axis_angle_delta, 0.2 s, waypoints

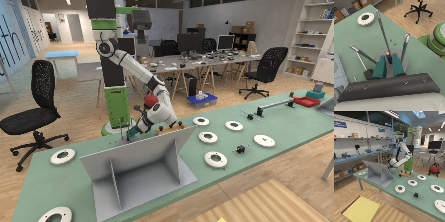R 712 64 85, -27 -72 -64, -94 35 0, 21. Base. Camera 1509 45 616, -86 24 -45, 27 96 0

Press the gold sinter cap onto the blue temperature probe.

position: 0.0 0.0 0.0; rotation: -0.89 0.40 -0.19 0.1; gripper: 2.8
base: 0.0 0.0 0.0
